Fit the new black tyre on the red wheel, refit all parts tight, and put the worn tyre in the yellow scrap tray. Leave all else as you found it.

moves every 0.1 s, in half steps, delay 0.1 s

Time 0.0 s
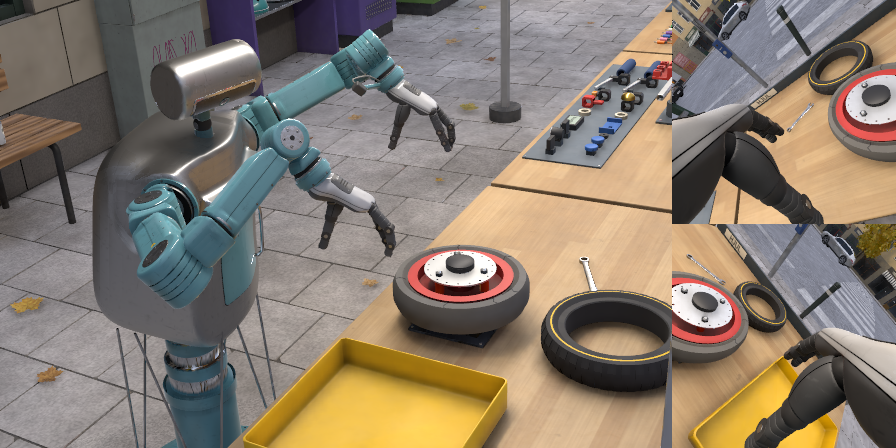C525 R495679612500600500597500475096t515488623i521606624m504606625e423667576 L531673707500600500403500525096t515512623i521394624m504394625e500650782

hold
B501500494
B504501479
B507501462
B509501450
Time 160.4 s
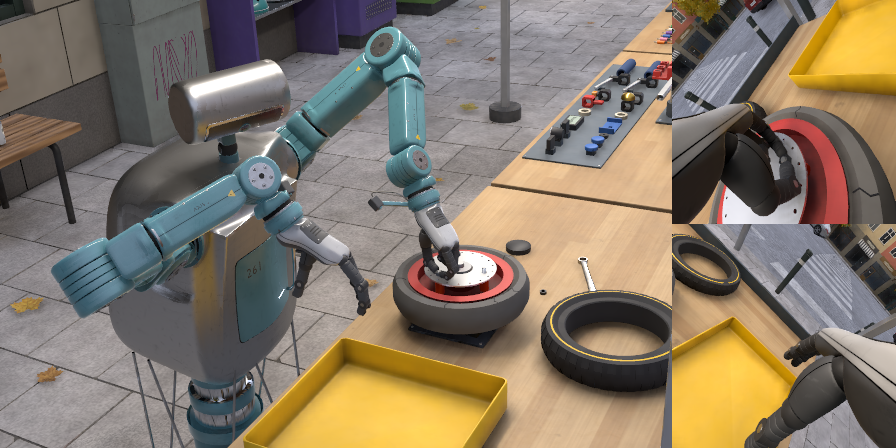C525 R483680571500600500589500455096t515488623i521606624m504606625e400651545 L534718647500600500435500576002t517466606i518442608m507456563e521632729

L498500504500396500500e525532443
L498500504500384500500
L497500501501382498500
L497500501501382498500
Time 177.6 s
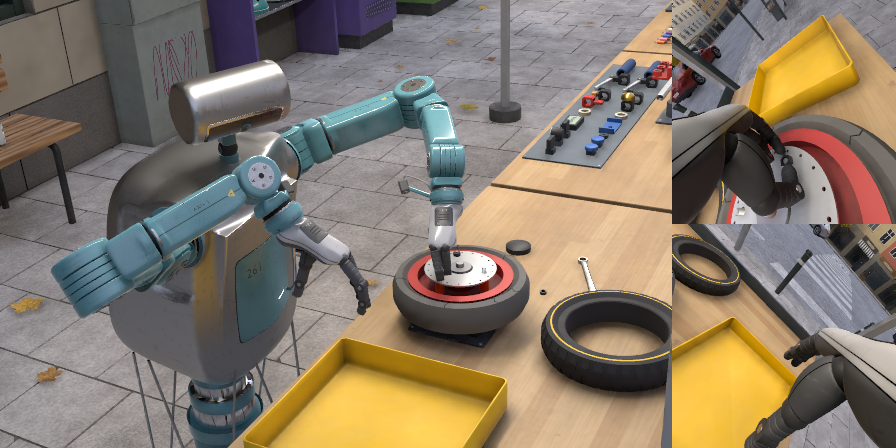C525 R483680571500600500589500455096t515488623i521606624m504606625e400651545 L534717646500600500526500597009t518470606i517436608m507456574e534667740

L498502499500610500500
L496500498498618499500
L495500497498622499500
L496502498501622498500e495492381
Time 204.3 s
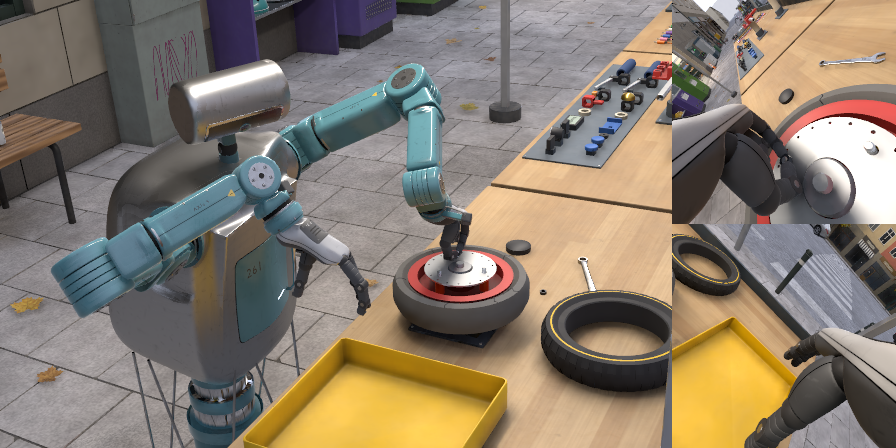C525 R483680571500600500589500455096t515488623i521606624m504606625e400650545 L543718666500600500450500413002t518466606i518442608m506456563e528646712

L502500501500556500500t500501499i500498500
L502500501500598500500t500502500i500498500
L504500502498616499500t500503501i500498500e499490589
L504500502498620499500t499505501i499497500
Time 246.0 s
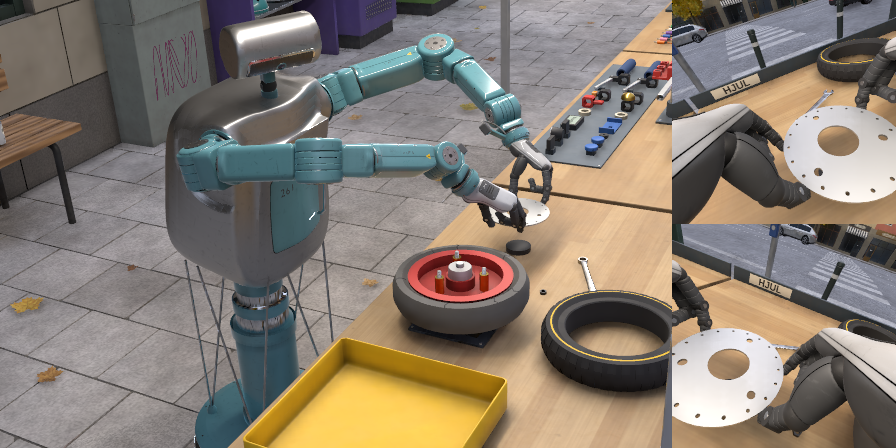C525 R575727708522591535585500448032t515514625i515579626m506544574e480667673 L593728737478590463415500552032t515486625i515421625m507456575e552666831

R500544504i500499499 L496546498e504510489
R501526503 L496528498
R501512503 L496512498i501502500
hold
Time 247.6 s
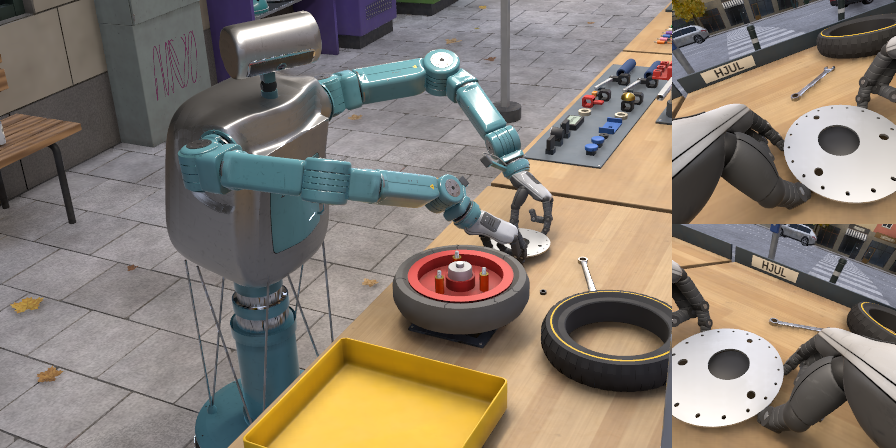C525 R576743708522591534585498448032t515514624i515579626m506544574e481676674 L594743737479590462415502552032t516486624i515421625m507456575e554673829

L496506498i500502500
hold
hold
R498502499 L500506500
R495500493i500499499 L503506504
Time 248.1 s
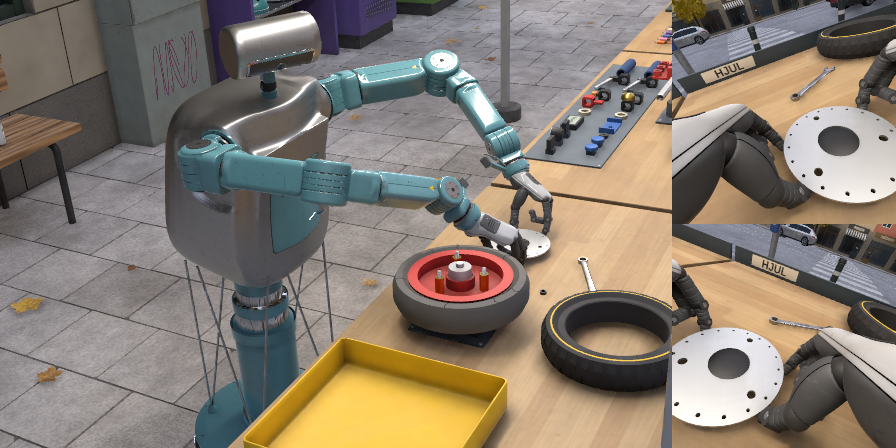C525 R576743708522591534585498448032t515514625i515579626m506544574e481676674 L594743737479590462415502552032t516486624i515421625m507456575e554673829

R492496489t502501500e496492491 L504506509
R493488487e494484490 L505502512
R496470491t499500500i500501501e493474492 L507492513t498499500i500499500
R498446495t498499500i500501501 L505478507
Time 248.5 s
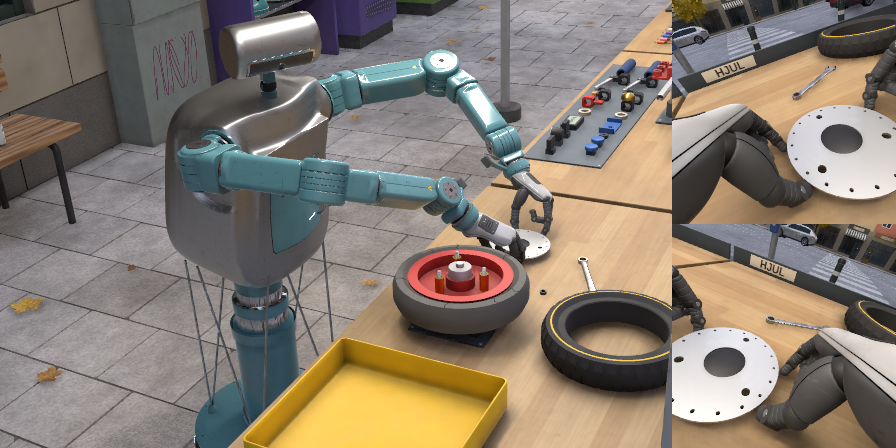C525 R574741706523591534585498448031t518515625i515578625m506544574e480673672 L595743739479590462415502552031t517485624i515422625m507456575e553673830

R499420497 L503460504t498500500i500498500
R498404499 L501448503t499501500
R500388500e485436498 L502432501
R498378499e484436500 L500420500
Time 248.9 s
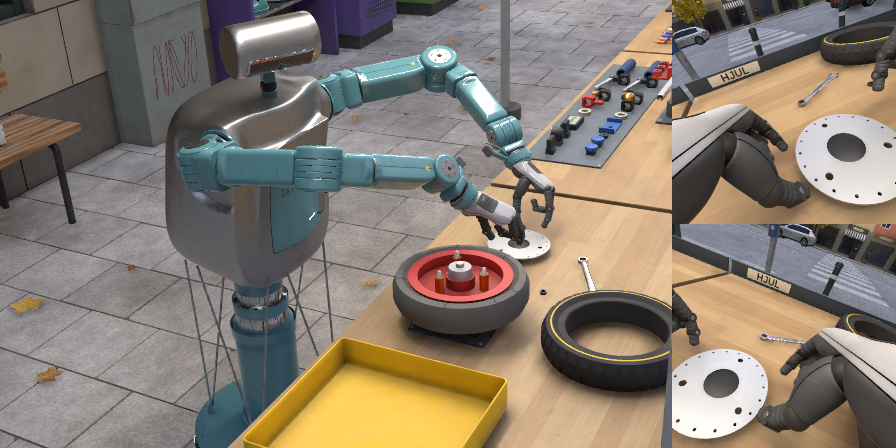C525 R574723705523591534585498448032t516515625i515579626m506544574e477662671 L595734740479590462415502552032t515485624i515421625m507456575e552669833

R488378493e479434497 L500408500
R474388485496500503500e470440488 L497402496500502500500e496480507
R445414472493500505500e451446468 L491406488503504499500e495460497
R417442456492500507500e435450453 L481418476505504498500
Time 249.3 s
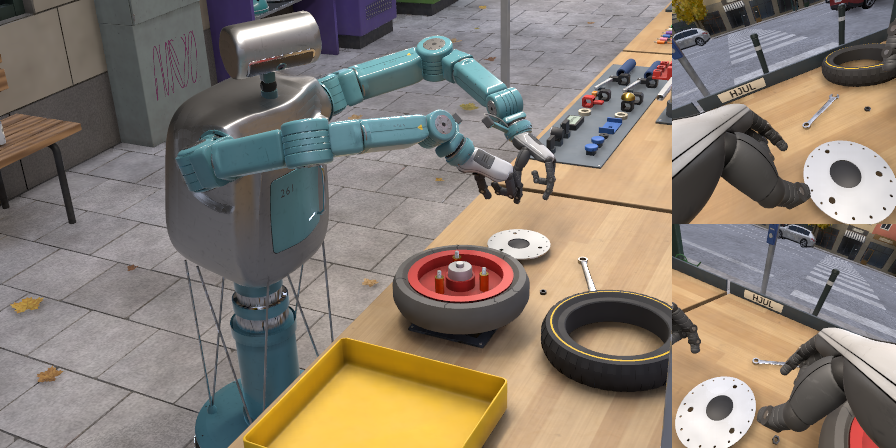C525 R570699703522592532585498448032t516515625i515579626m506544574e470649668 L595714739479590462415502553032t515486624i515421625m507456575e551663834

R397460446489500508500 L466436454508508493500
R390472442488500509500 L453460435514512492500
R390478442487500511500 L447474423515514490500
R389480441487500511500e408476456 L441482417516514488500e501460420
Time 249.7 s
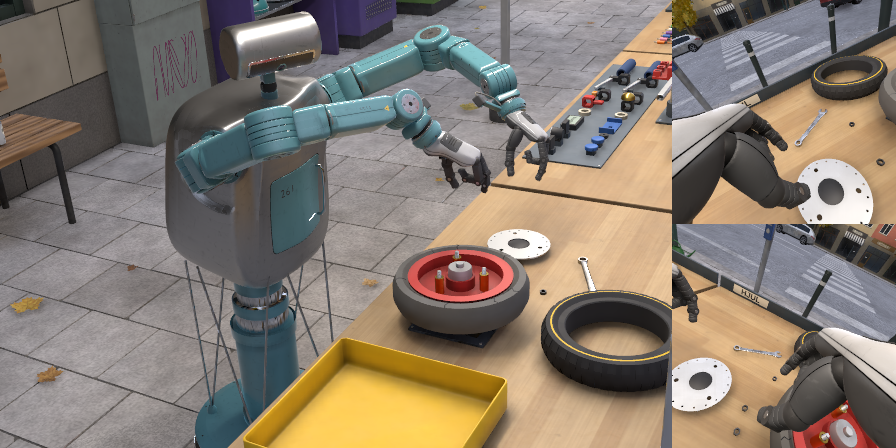C525 R548691692517596524585498447032t516515625i515579626m506544574e452641656 L587703729481594470419502558032t515486624i515421625m507456575e551654824

R389478441487502511500e405480461 L437488415516516488500e494460416
R389478441487502511500e403488465 L437488415516516488500e489466412
R389480441487500511500e401500468 L439488416516516488500e484472409
R390480439487500511500e399506472 L440488414514516487500e478476408
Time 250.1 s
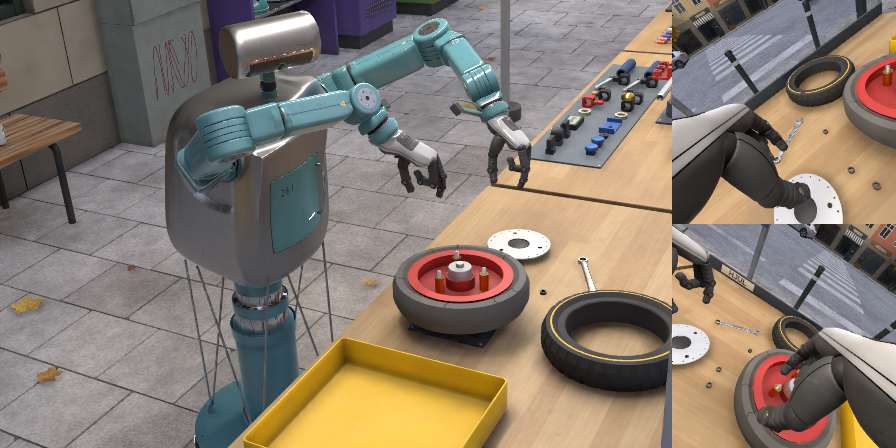C525 R524686679511598515585499447032t516515625i515579626m506544574e431639648 L574700712487598484426501568032t515486624i515421625m507456575e548647805

R389480441487500511500e399514476 L439488416515514485500e472480407
R390478442487500511500 L442488420515514485500e467484411
R397482446488500509500e415542480 L447490430511514488500e468490421
R409484450491502509500e429546484 L457492442509512491500
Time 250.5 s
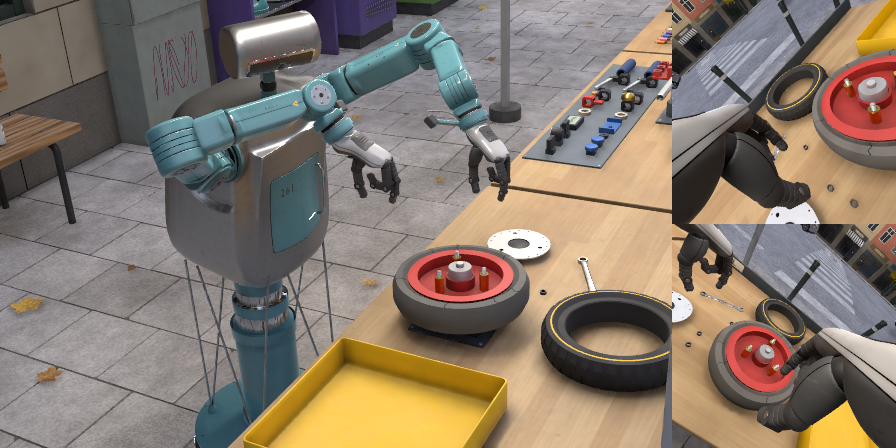C525 R500681667504600505585499447032t516515625i515579626m506544574e410644644 L562697695496600496434500575032t515486624i515421625m507456575e542643786

R433490463493502508500e452540487 L471494461506506494500
R460492478494500506500e474526493 L483496477503504495500
R483498489e491514495 L494498490
R496500495
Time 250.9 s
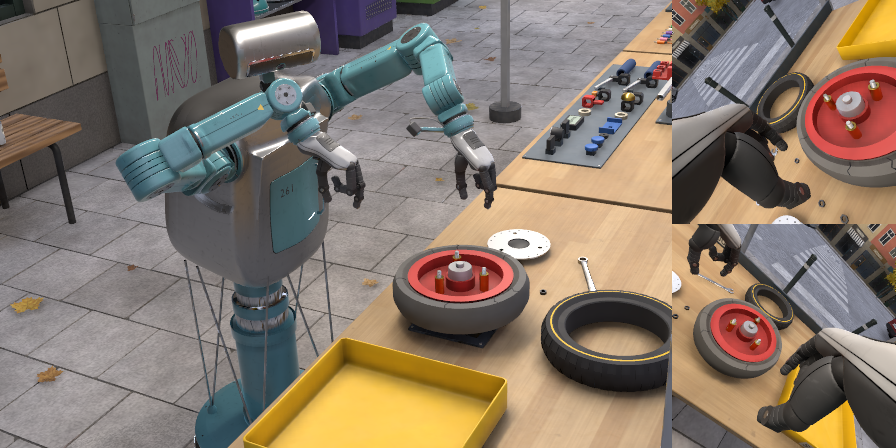C525 R488679660501600500585500447032t516515625i515579626m506544574e403651642 L556696687500600500438500579032t515486624i515421625m507456575e538643780

hold
R500500500
hold
hold
hold
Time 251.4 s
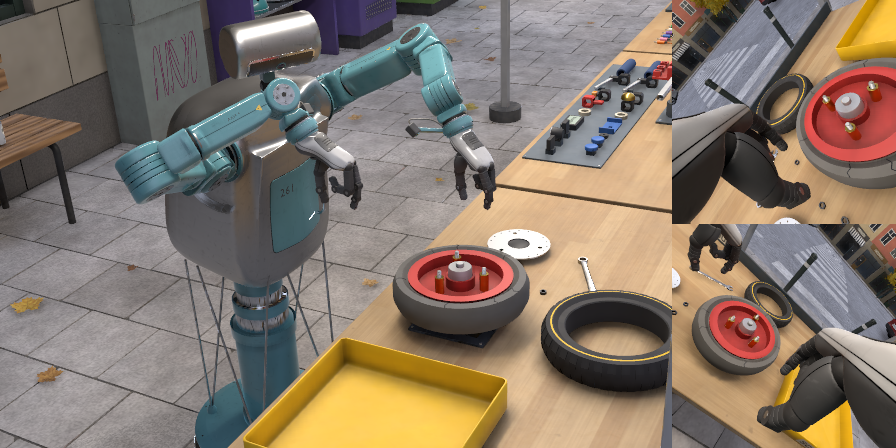C525 R487679660500600500585500447032t516515625i515579626m506544574e403650642 L556696687500600500438500579032t515486624i515421625m507456575e538643780

R501498498
hold
R500500500
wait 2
Lt500501500i500499500
Lt500506501i501493501m499499510
Lt500515501i503483501m498487533
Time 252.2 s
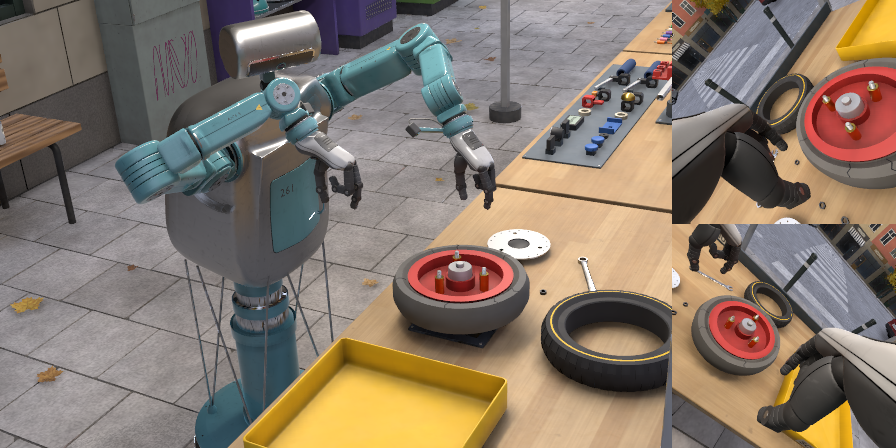C525 R488679659500600500585500447032t516515625i515579626m506544574e403650642 L556696687500600500438500579033t515486624i515420626m507456575e538643780

Lt500519500i505481500m498457547
Lt500518498i505482497m499443537
Li503490498m500451516
Lt500507498m500478503
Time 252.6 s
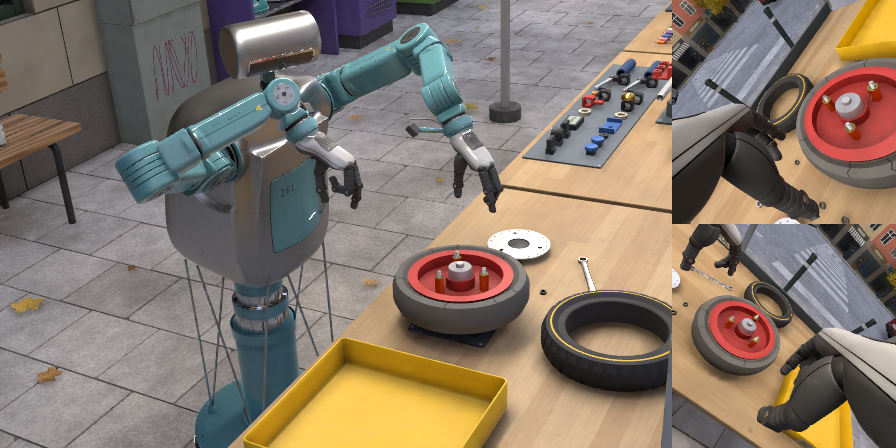C525 R488679659500600500585500447032t516515625i515579626m506544574e403650642 L556696687500600500438500579088t515507624i520398625m504410625e538643780

Lt500504499m500490500
hold
hold
B502497500
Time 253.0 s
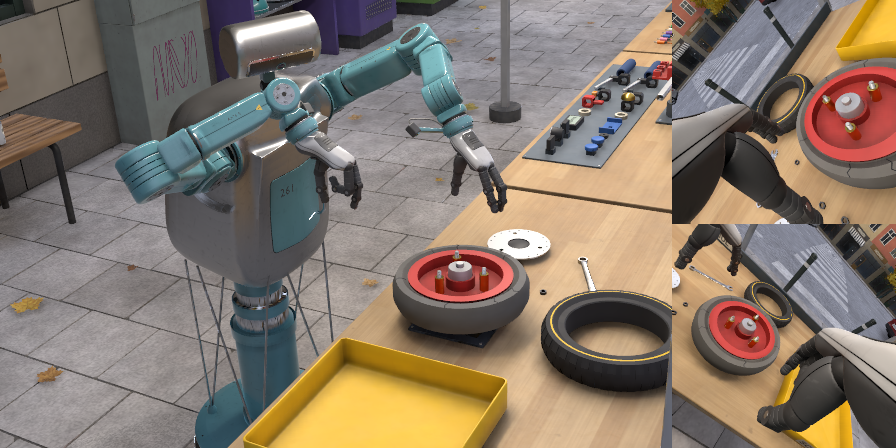C525 R488679659500600500585500447032t516515625i515579626m506544574e403650642 L556696687500600500438500579096t515512623i521395624m504394626e538643780

B508489498
B517476496
B525466495
B529461494
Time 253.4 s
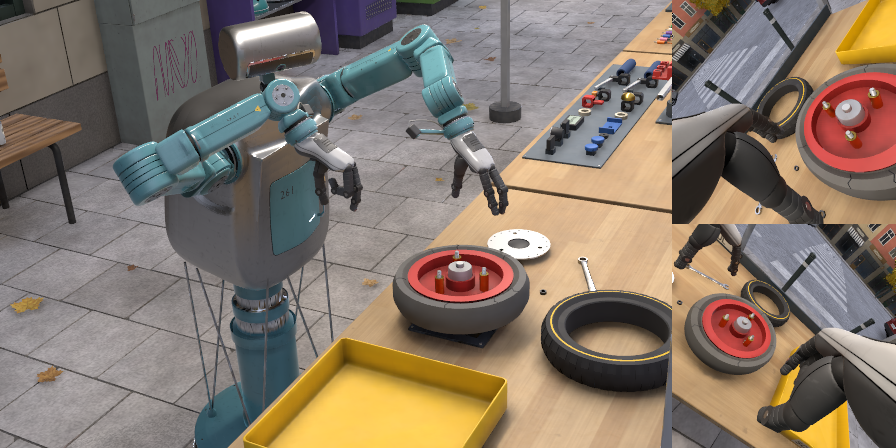C525 R487678651500600500584500446032t516515625i515579626m506544574e402650631 L556696678500600499439501579096t515512623i521395624m504394626e539643768

B527463494
B521472496
B511485498
hold
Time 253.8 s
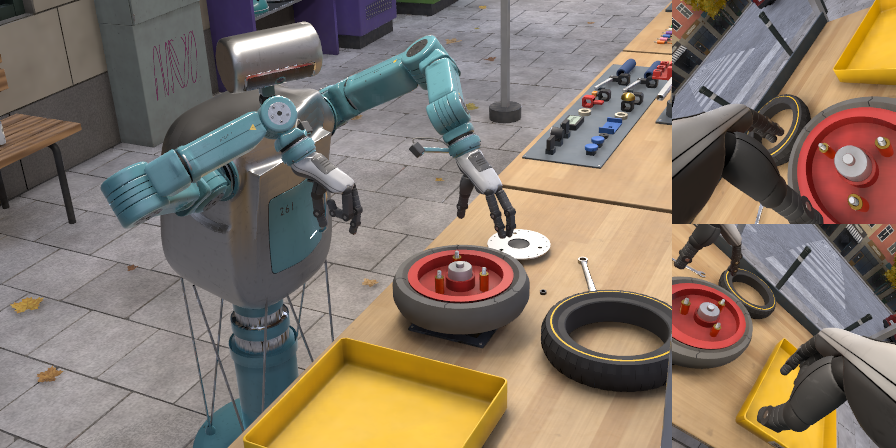C525 R487679631500600501583500445032t516515625i515579626m506544574e402651615 L556697657500600500440500580096t515512623i521395624m504394626e540643750

hold
L498498504500500500500
L499502497
hold
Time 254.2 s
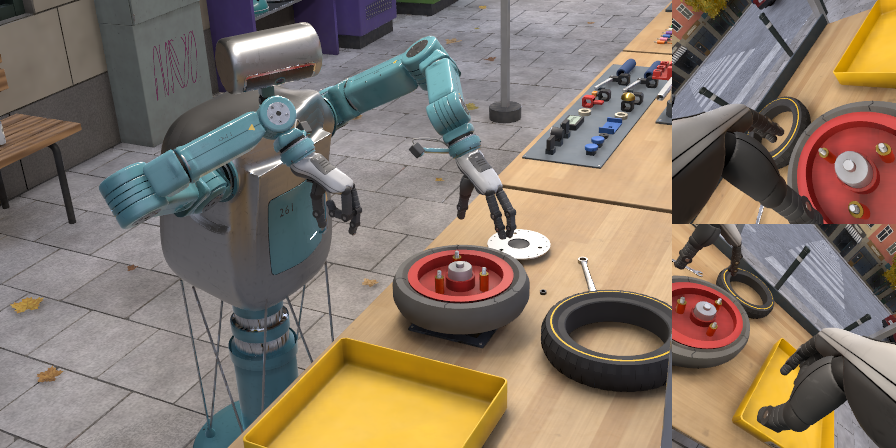C525 R487678632500600500583500445032t516515625i515579626m506544574e402650616 L556696658500600500440500580096t515512623i521395624m504394626e540643751

hold
hold
hold
L498506495500506500500t500490501i500508501m500506499
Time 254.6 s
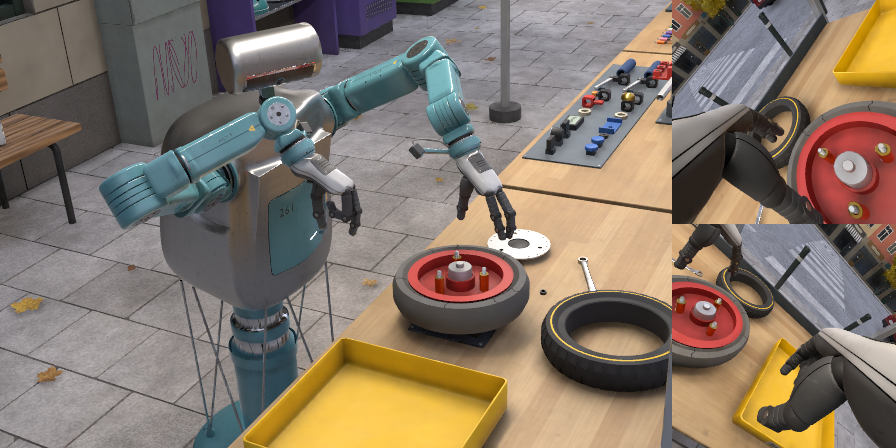C525 R487679632500600500583500445032t516515625i515579626m506544574e402650616 L556696658500600500440500580096t515512623i521395624m504394626e540643751

L498512487500514500500t500484501i500513501m500511499
L497522476500526500500t500485501i500513501m500511500
L496530466500538500500t500487500i500511500m500512500
L495534463500544500500t500487500i500511500m500512500
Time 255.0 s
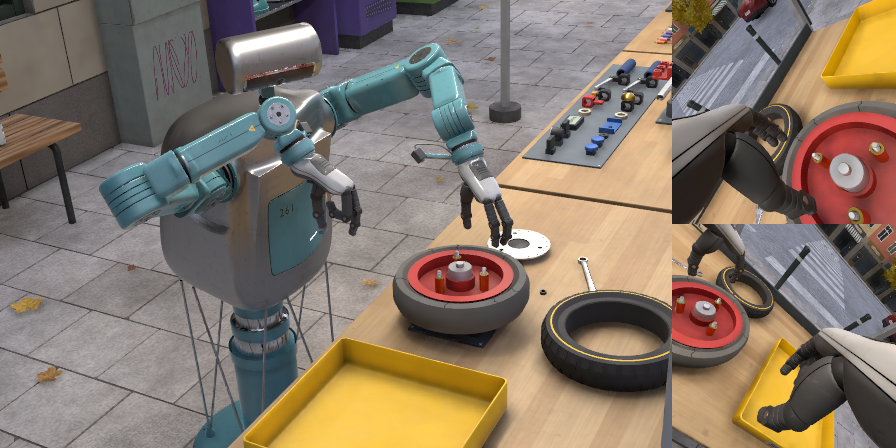C525 R487679632500600500583500445032t516515625i515579626m506544574e402650616 L555701653500600500456500590072t515495624i521410626m504406625e541649748

L494532465500542500500t500487500i500510500m500512500
L495524472500532500500t500488500i500511500m500512500
L498516483498520499500t500490500i500511500m500512500
L498508492498510499500t500497500i500505500m500512500
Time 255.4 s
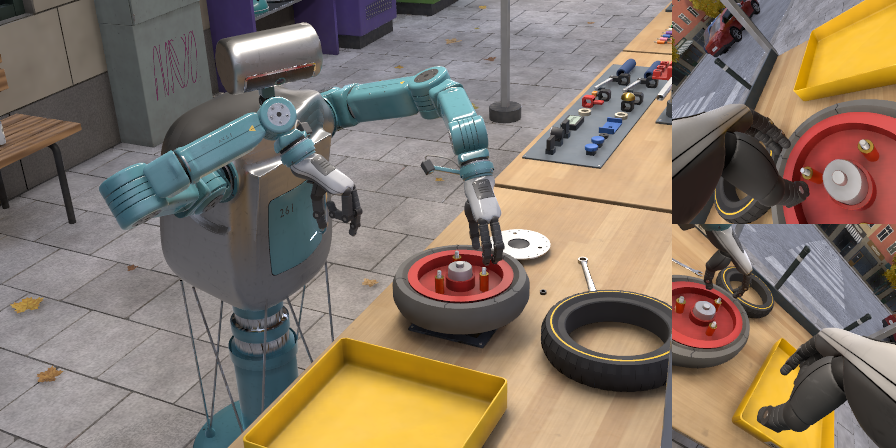C525 R487679631500600500583500445032t516515625i515579626m506544574e402650616 L554706647500600500478500598042t515480624i521424626m505422625e541658742

Lt500498500i500506500m500505500
Lt500502500i500502500m499500500
Lt500496499i500505499m499500500
L502502501t500498500i500501500m500502500
L502512501t500498500i500503500m500501500
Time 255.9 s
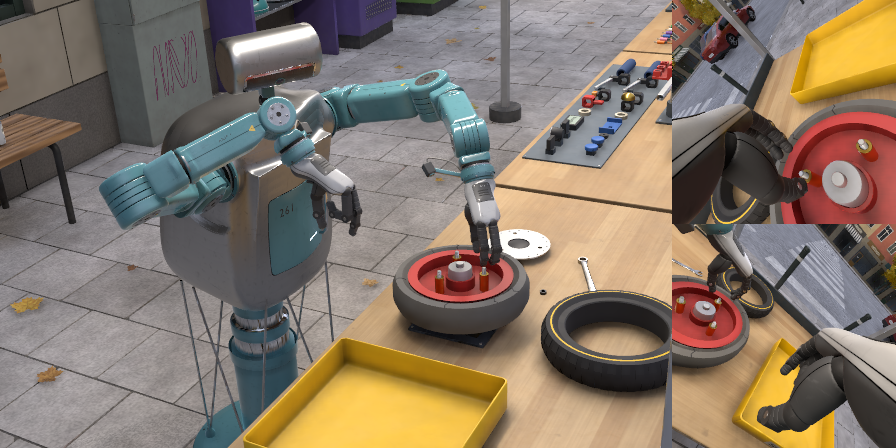C525 R487679632500600500583500445032t516515625i515579626m506544574e402650616 L554706647500600500480500598034t515478624i521430625m504427625e541659742

L502528501t500495499i500504499m500502499
L502540501t500499500i500499500m500501500e504514500
L502548501i500498500e504516500
L500542500t500502501e504516497
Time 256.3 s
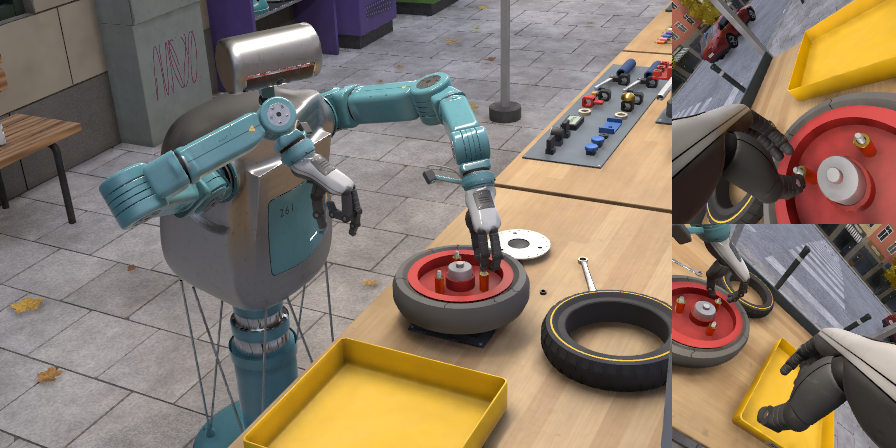C525 R487678632500600500583500445032t516515625i515579626m506544574e401650616 L554713647500600500480500598030t515475624i521431625m504429625e542662742

L500532500e503514499
L500516500
hold
hold
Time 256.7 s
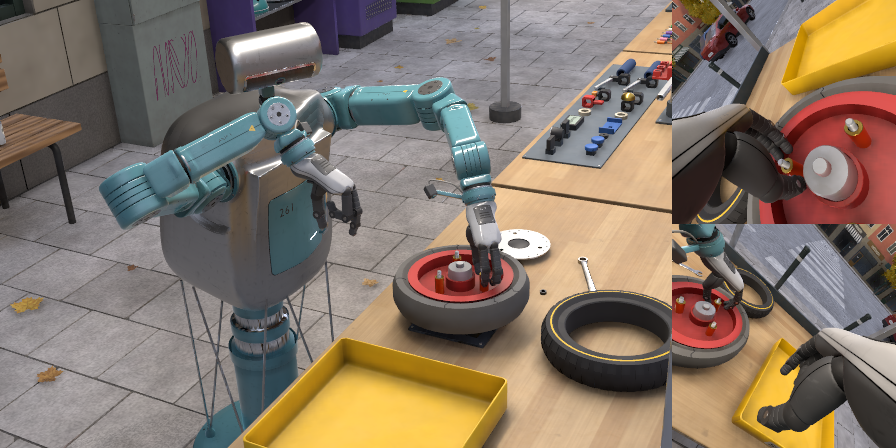C525 R486678632500600500583500445032t516515625i515579626m506544574e401650616 L554718647500600500480500598032t515477625i521430625m504429625e543664742

hold
L500500500t500494500i500505500m500505500
hold
Lt500494500i500505500m500505500
Lt500495500i500505500m500505500
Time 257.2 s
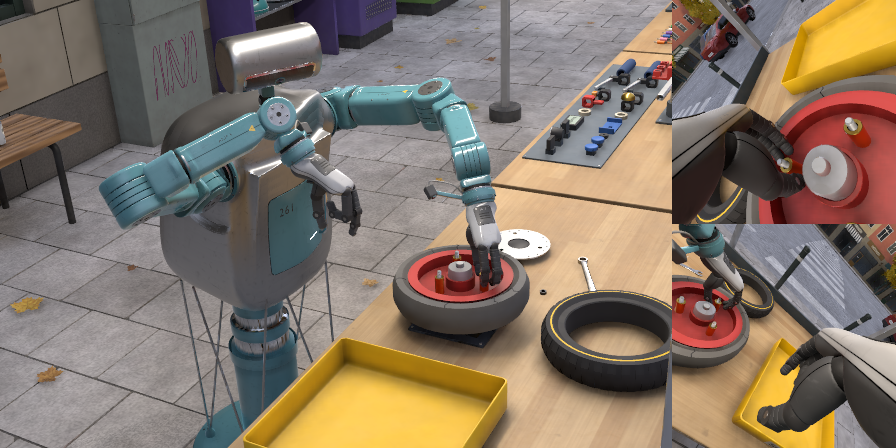C525 R487679632500600500583500445032t516515625i515579626m506544574e401650616 L554718647500600500480500598023t515472625i521434625m504434625e543664742

Lt500495500i500505500m500505500
Lt500495500i500505500m500505500
Lt500495500i500505500m500505500
Lt500500499i500506500m500505500
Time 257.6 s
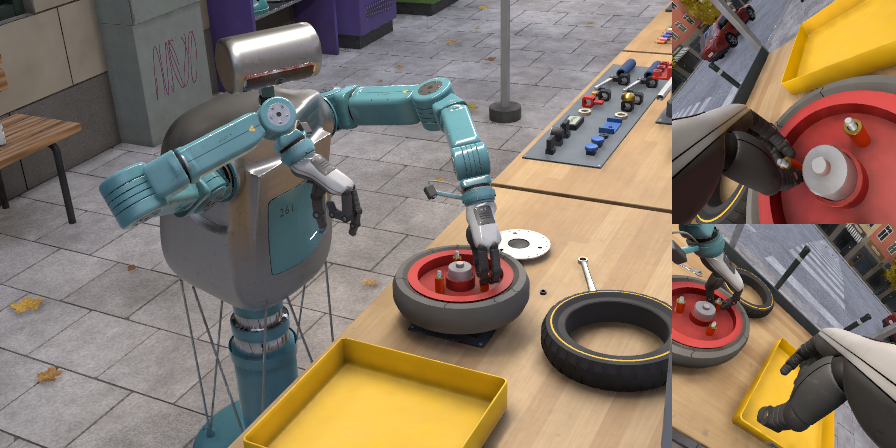C525 R487679632500600500583500445032t516515625i515579626m506544574e401650616 L554718647500600500480500598013t515468625i521439626m504439625e543664742

Lt500497499i500502500m500501500
Lt500492498i500503499m500501499
Lt501487497i500504498
Lt501486496i500506497m500503498
